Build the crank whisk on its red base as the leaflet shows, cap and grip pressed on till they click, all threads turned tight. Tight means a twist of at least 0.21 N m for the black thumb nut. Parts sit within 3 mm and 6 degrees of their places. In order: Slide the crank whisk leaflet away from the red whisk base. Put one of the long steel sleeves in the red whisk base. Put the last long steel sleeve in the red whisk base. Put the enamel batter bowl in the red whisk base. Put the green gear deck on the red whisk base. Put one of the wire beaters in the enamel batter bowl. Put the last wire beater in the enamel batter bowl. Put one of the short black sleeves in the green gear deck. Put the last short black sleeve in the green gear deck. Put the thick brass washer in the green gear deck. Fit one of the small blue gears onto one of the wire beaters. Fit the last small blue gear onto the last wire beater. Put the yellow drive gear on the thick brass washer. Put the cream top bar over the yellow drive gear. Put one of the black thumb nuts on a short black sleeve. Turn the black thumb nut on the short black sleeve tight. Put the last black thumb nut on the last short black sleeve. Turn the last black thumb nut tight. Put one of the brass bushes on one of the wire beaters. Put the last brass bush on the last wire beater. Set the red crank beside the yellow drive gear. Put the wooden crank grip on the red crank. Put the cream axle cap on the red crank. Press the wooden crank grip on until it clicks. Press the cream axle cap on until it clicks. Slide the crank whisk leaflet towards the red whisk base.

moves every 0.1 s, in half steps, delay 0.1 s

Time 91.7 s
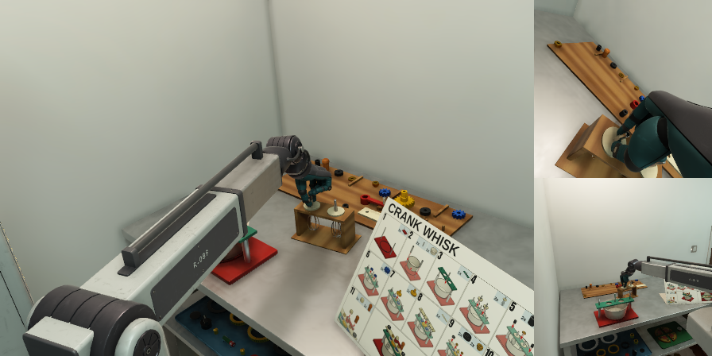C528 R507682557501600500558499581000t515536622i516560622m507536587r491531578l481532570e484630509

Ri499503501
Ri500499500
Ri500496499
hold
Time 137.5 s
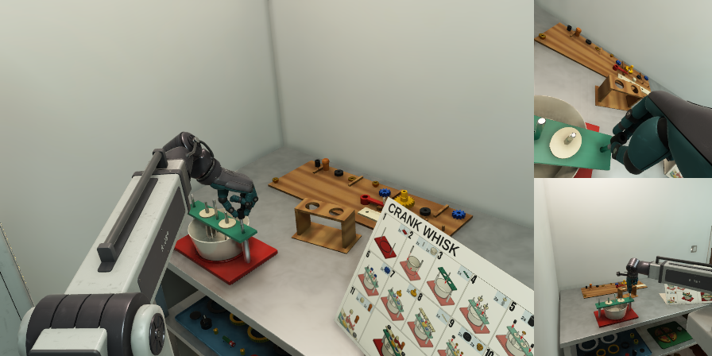C528 R462668529501600500592500539009t515534621i524557622m506559622r492529564l483531556e437619489

hold
R501500498
R501502498
R503504500
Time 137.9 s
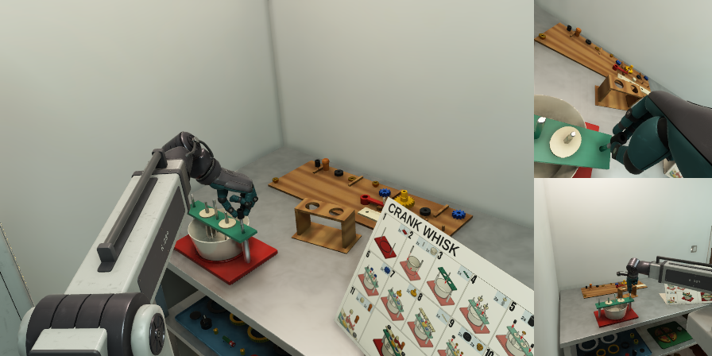C528 R462668529501600500592500539009t515534621i524557622m506559622r492529564l483531556e436619489

R503506500501500498500
R503508500
R503510500
R503510500
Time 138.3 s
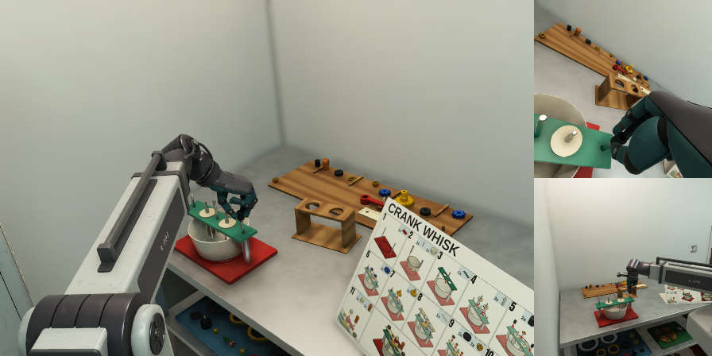C528 R462669528501600500592499539009t515534621i524557622m506559622r492529564l483531556e436620489

R503510500
R503512500
R503512500
R503512500
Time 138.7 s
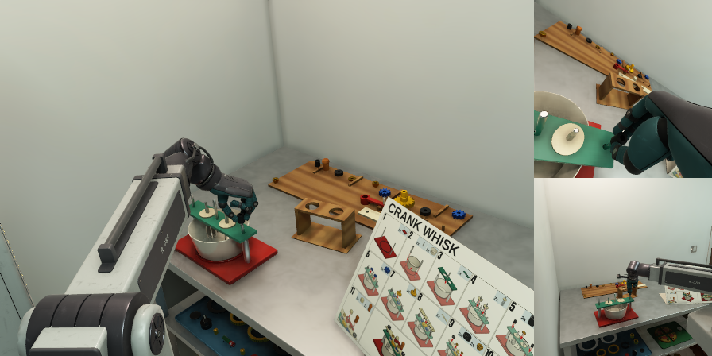C528 R462671528501600500592499539009t515534621i524557622m506559622r492529564l483531556e436622489

R503512500
R503510500
R503510500
R503510500
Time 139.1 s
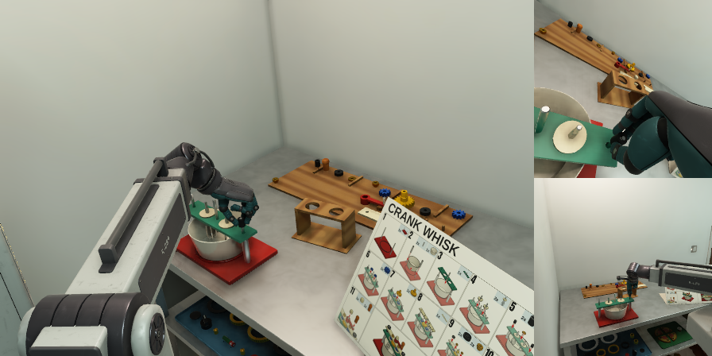C528 R462674528501600500592499539009t515534621i524557622m506559622r492529564l483531556e436624489

R503512500
R503512500
R503510500
R503508500
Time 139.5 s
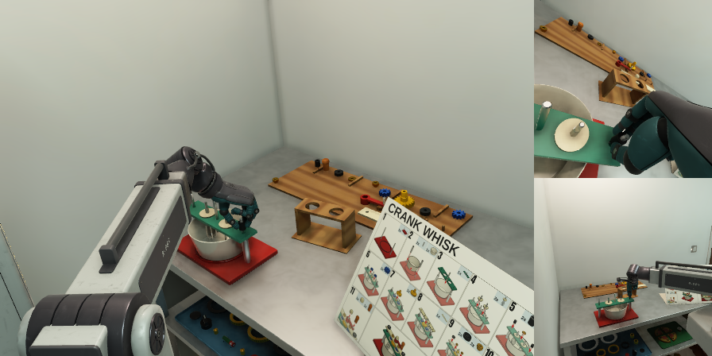C528 R462676528501600500592499539009t515534621i524557622m506559622r492529564l483531556e436626489

R503508500
R503508500
R503508500
R503506500
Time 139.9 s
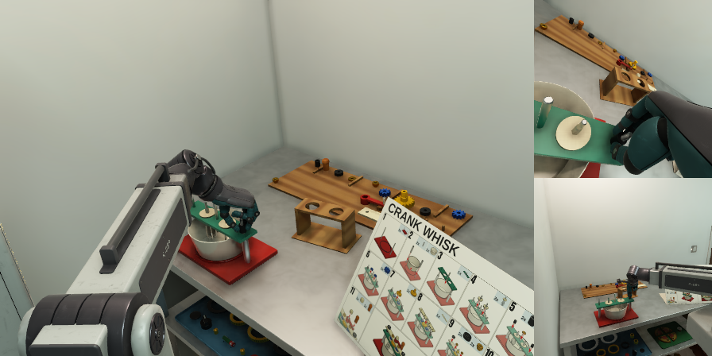C528 R462678528501600500592499539009t515534621i524557622m506559622r492529564l483531556e436627489

R503506500
R503506500
R503506500t502511496m500497499
R503500500t502513496i498493498m500496499
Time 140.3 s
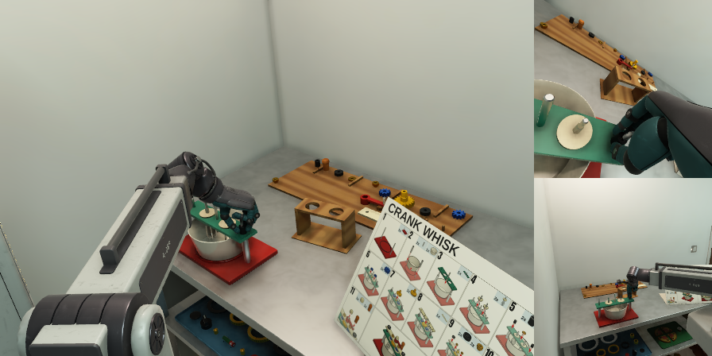C528 R462679528501600500592499539009t515534621i524557622m506559622r492529564l483531556e436628489

Ri498492498m500495499
Rt502514495
hold
hold
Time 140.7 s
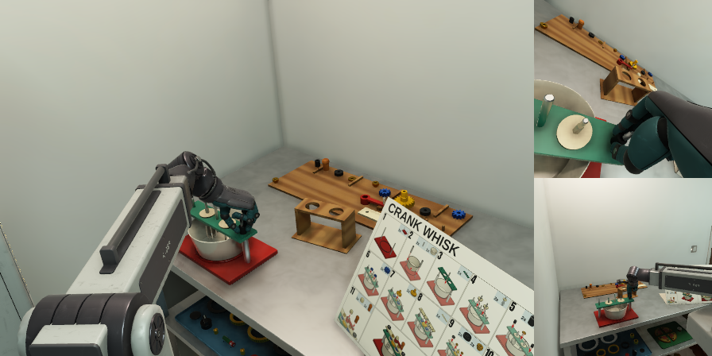C528 R462679528501600500592499539008t515534622i524556622m506559622r492529564l483531556e436628489

hold
Rt502513496i498494498
Rt501506498i499497499m500498499r500500499
Rt500499500i501500500m500501500r500500499l501500500
Ri500501500r499500500l500500499
Rm500501500r499500500l499500500
Rt500499500i499501500m500501500r499500500l500500501
Rt500498500i500502501m500502500r501500500l500500501
R503500500t500494500i500507501m500506500r501500502l501500502
Rt501492500i500513501m500510500r500500505l500500507
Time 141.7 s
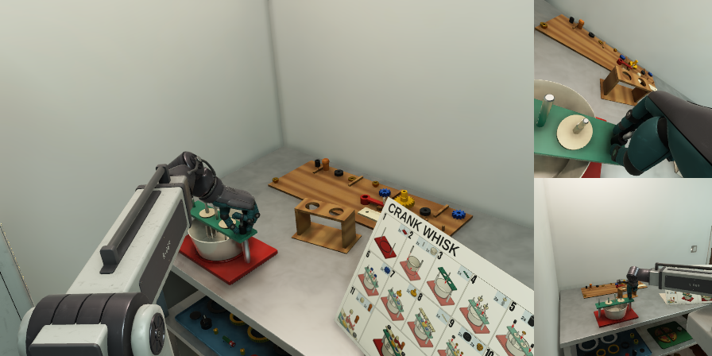C528 R462679528501600500592499539013t515532622i524559622m506561623r491529565l482531556e436628489

Rt500494500i500510500m500507500r499502510l501499508
Rt500498500i500505500l500500506
Rr500502506l500500506
Rt500501500r500501504l500502507
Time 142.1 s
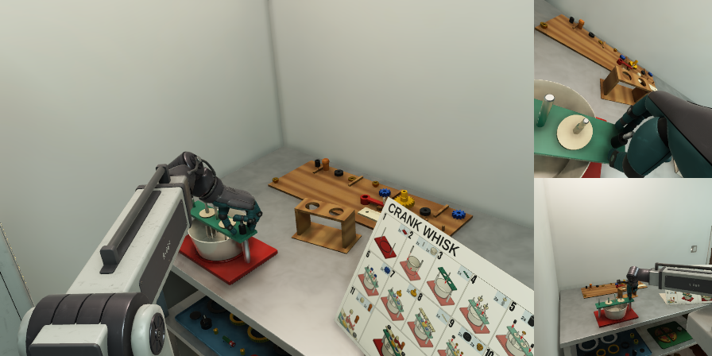C528 R462679528501600500592499539030t515525622i524569623m506569623r491530573l483530564e436628489

R503490500l500502506
R503478500r500500502l500501502
R503470500l500501502
R503468500
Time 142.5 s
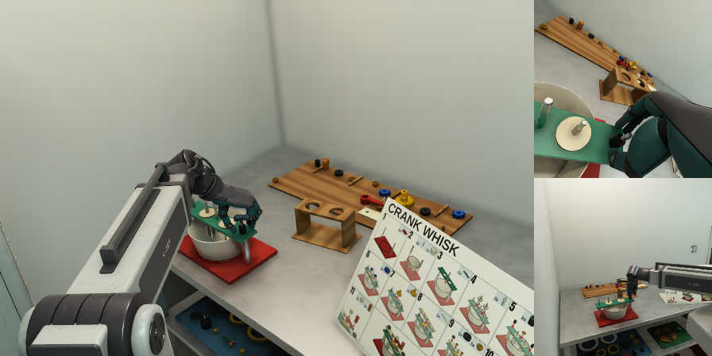C528 R462677528501600500592499539029t515526622i524569623m506569623r491531578l482532569e436627489

R503478500
R503490500
hold
hold
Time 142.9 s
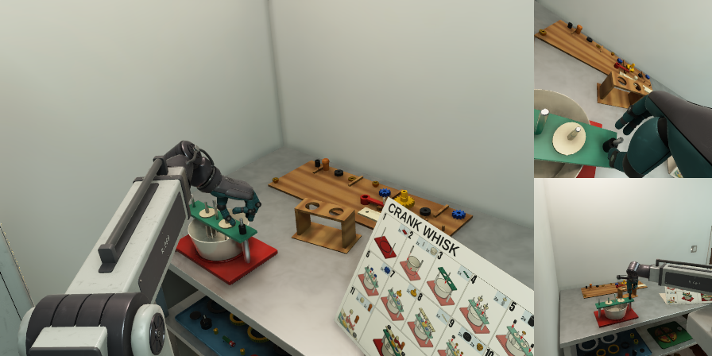C528 R462673529501600500592499539029t515526622i524569623m506569623r492531578l482532570e436623489

R503480500
R503458500
R512444502
R528444507
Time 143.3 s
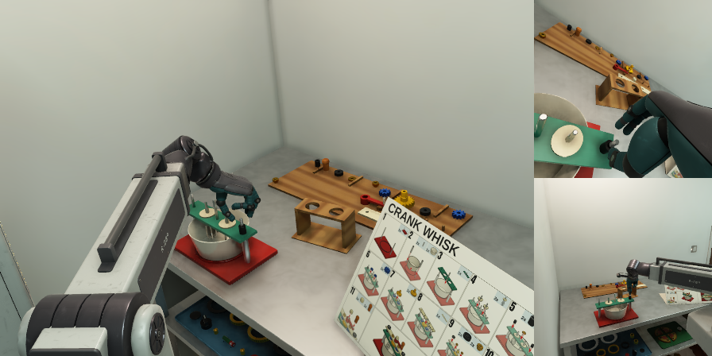C528 R462668529501600500592499539029t515526622i524569623m506569623r492531578l482532570e436619489

R554470519
R579500526
R594516533
R599522534
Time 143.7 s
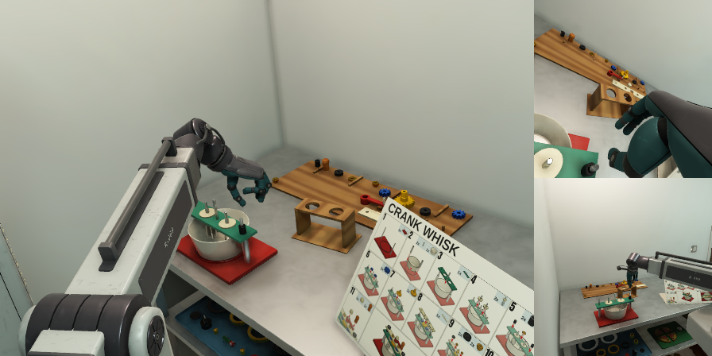C528 R472662532501600500592499539029t515526622i524569623m506569623r492531578l482532570e445614493

R599526534
R600526533
R600524533
R599524534
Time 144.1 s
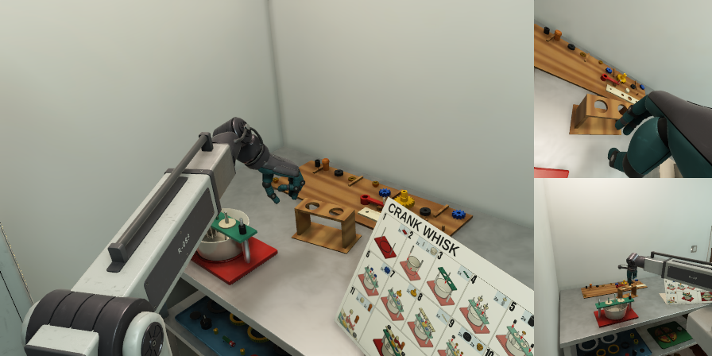C528 R493667540501600500592499539029t515526622i524569623m506569623r492531578l482532570e462618501

R588522531
R573520524
R553514518
R534508509
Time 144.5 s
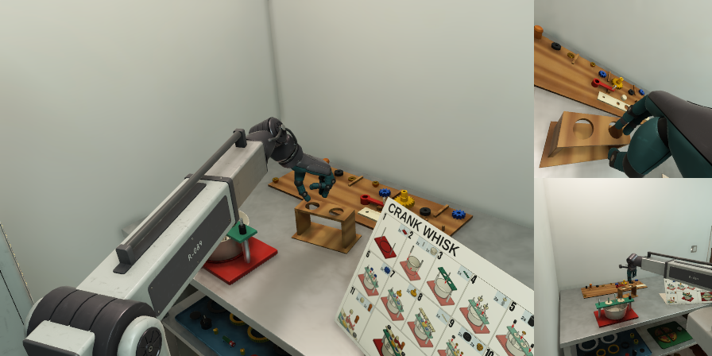C528 R511671547501600500592499539029t515526622i524569623m506569623r492531578l482532570e478622509

R516504506
hold
hold
hold
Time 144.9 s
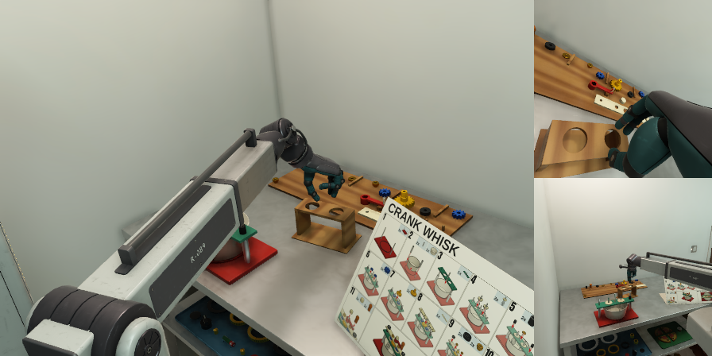C528 R515673548501600500592499539029t515526622i524569623m506569623r492531578l482532570e481623510

B500502500
B500507500
B501515500
R500500500 B501523500
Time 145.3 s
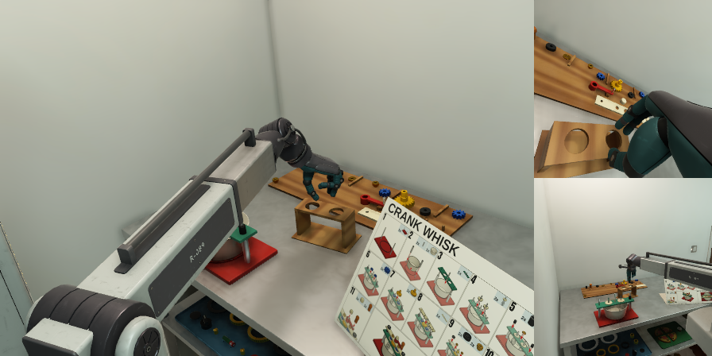C528 R514673550501600500592499539029t515526622i524569623m506569623r492531578l482532570e481623511

B501531500
B501538500
R502500501 B502545500
B502550500
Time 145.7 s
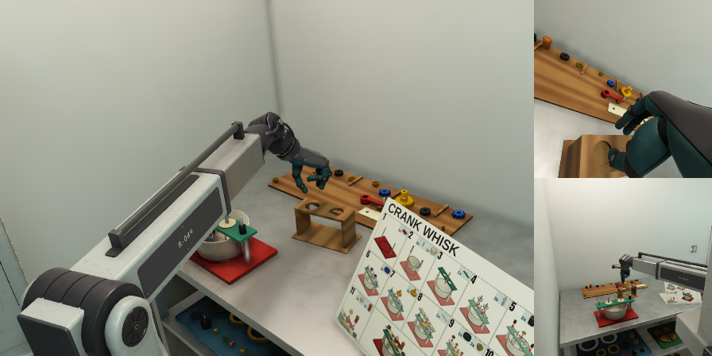C528 R507672562501600500592499539029t515526622i524569623m506569623r492531578l482532570e474623522

B502555500
B502559500
B503561500
B503563500
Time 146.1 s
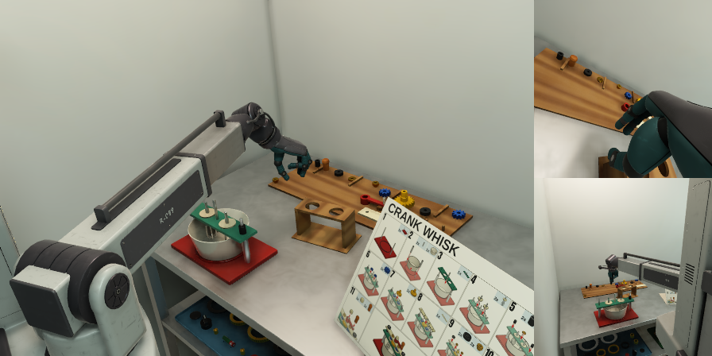C528 R495673583501600500592499539029t515526622i524569623m506569623r492531578l482532570e462623542

B502563500
B502563500
B502562500
B503559500
